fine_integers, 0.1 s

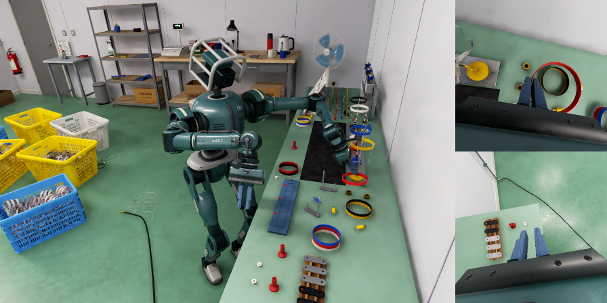R 630 -286 274, 30 -40 -87, -77 -64 2, 15. L 599 351 136, 49 27 -82, 55 -83 5, 4. Base. Camera 1265 -726 887, -75 46 -47, 55 83 -6
62971,-28642,27437,25613,-11875,6688,1491,59860,35051,13608,-27603,-8583,-8771,395,0,0,0

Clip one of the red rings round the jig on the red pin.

62967,-28641,27449,25613,-11885,6683,1491,55748,36362,17082,-26671,-10242,-9186,9,-2,-3,0
